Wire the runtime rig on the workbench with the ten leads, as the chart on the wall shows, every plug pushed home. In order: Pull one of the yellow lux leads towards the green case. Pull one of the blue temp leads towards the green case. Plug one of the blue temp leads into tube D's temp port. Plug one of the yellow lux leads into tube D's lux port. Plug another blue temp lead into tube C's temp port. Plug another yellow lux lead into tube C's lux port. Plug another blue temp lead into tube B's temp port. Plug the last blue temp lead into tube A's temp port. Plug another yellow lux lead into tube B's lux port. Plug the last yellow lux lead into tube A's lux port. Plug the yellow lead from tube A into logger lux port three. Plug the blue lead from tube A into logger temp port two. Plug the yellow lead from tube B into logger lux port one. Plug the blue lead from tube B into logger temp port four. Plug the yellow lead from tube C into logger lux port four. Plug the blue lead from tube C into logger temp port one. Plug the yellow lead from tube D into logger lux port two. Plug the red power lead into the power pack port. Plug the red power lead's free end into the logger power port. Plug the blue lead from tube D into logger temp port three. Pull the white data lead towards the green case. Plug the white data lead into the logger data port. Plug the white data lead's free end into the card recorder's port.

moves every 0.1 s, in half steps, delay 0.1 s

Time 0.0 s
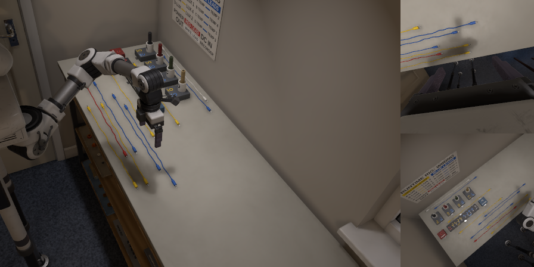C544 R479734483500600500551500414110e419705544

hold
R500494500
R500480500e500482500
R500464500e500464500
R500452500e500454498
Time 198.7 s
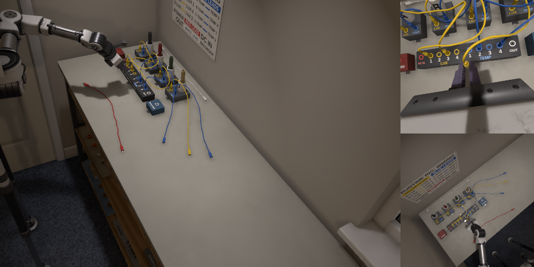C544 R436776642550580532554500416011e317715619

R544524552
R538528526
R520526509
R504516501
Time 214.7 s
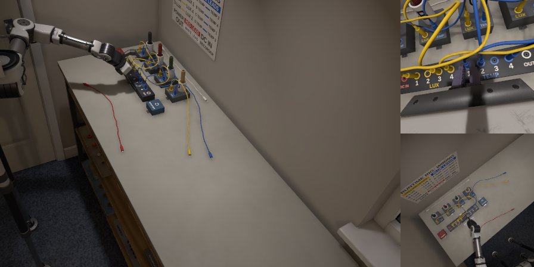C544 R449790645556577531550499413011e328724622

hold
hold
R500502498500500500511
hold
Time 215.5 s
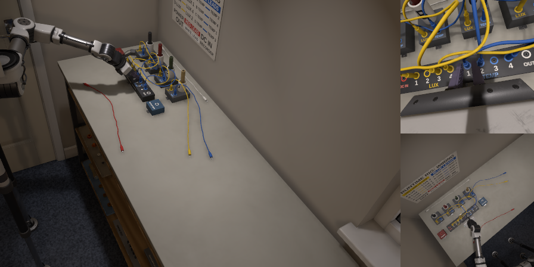C544 R449790645556577532550499413022e328723622

hold
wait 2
R489482494
R473464484
R456446474e453456487
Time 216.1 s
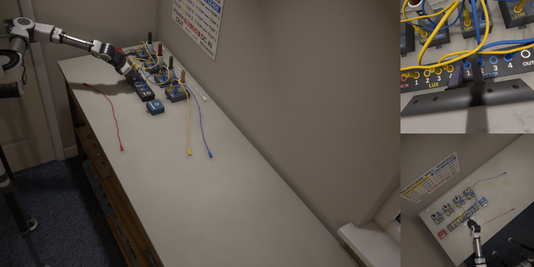C544 R448789644556577531550499413022e327722621

R450438461498500502500
R480454438495494507500
R524476417492488511500e547466505
R547490414488482516500e593468510
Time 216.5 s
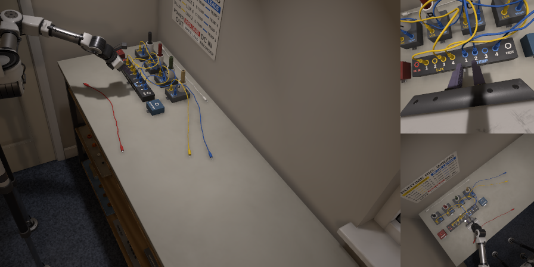C544 R440777636554578531551499414022e320713619

R552496419485478521500e610472507
R550496428483476523500e612480503
R546498432483474521500e609486495
R543498439481474519500e600492491
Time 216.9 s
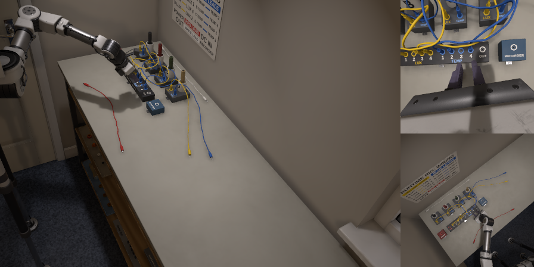C544 R450776618537588530564499423022e342707620

R542498443481476519500e595496485
R542498445479476519500e590500482
R540500447478476517500
R539500450478476516500
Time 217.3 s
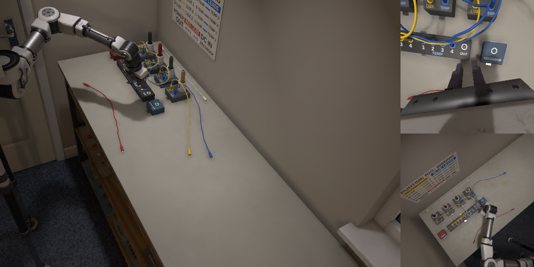C544 R459775605518596522578500437022e362706617

R537498452478476514500
R537498452476474514500
R539500453476474512500e559518477
R539500453475476510500e555514475
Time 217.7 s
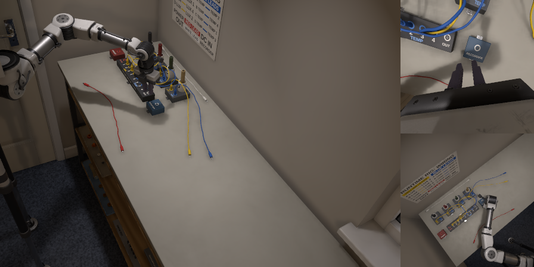C544 R468775594504600507588500453022e378710613

R537500454475476510500
R535500454475476508500
R538500456475476506500
R538502456473476506500
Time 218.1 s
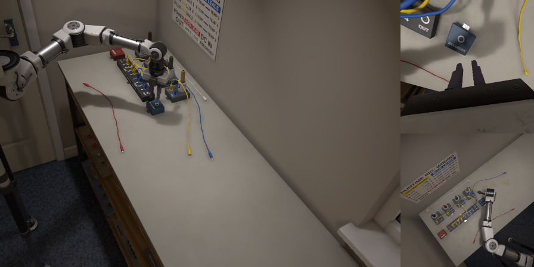C544 R476775584496599488596500471022e389714608

R537502454473474506500
R537502454474474504500e526526484
R539502453474476502500e520524485
R539504453472476500500e520526485
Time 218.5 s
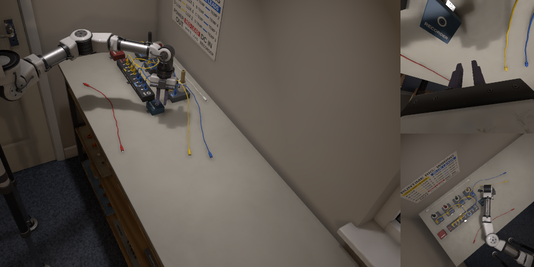C544 R484775574496595468599501489022e396721604

R541506453471476498500
R541504453473474498500
R543504449473474496500
R544510445473476496500
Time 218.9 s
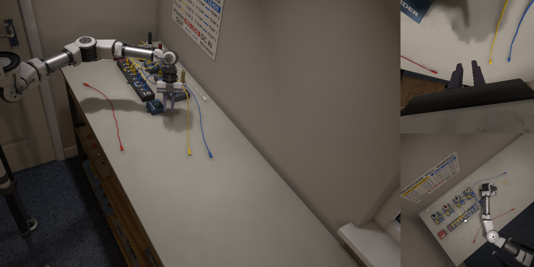C544 R493776564504586449600500508022e400727601

R546512444473476494500e509536491
R549516438472474492500e507538491
R552520433474476492500
R556534429479480493500
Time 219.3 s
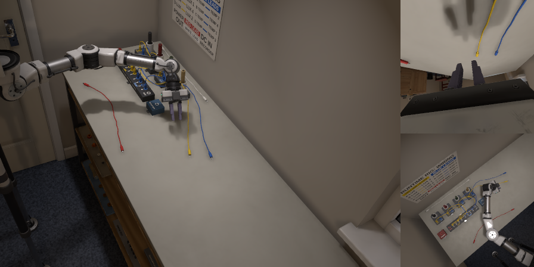C544 R503778551518574435596500527022e402735598

R554546429485484492500
R540548445491490495500
R523544466
R510526484
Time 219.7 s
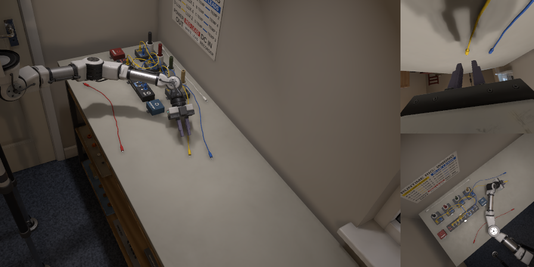C544 R514787537528564429593501538022e407746591

R501510496e500496500
hold
hold
R503506491500500500505
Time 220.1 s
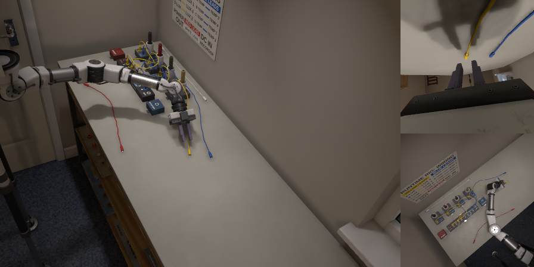C544 R515790535529564429592500538022e408746590

R507512481
R512518470500502500500
R513524466
R512528470
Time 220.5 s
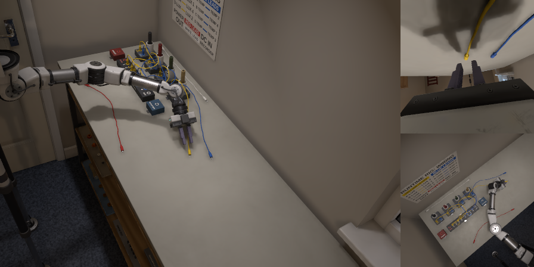C544 R516793531529564429593500538024e410748587

R509526478
R506522487
R503516493
hold
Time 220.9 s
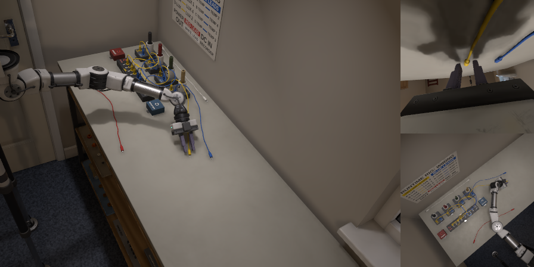C544 R518798526528564429593501537027e412750583

hold
R500502500500500500474
hold
hold
hold
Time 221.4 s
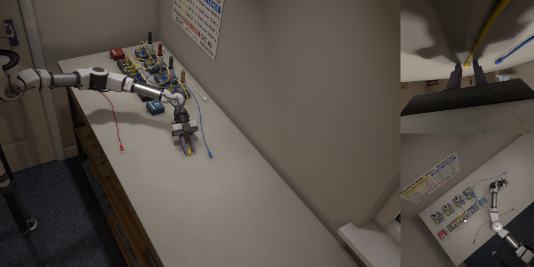C544 R518799526528564429593500537026e413751582

hold
hold
hold
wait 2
R498480502
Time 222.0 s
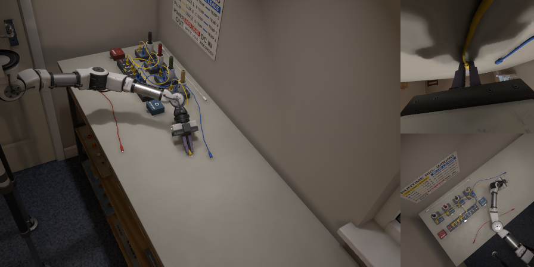C544 R518799526528564429593500537010e413751582

R493454509
R480432529504504499500e483460537
R463428550507508503500e473450547
R450436568513512506500e473448547
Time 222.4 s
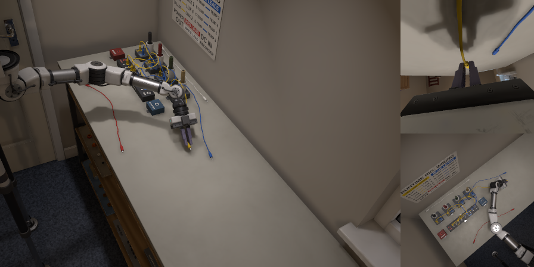C544 R515789530527566430593499536010e411746587

R443448578519518507500e477450538
R439462580524524509500e478450530
R439470580526526508500e478448526
R441480578527526506500
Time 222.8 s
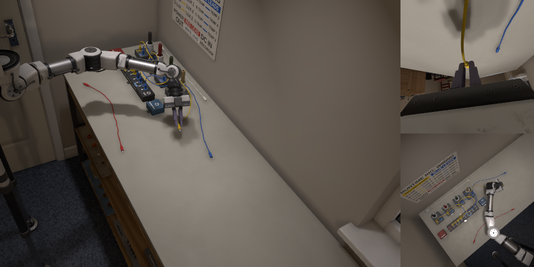C544 R503778547515577437597500522010e405735596

R443484576527526506500
R446486571529526504500
R448490567529526504500e480460517
R449494566529526502500e478460517
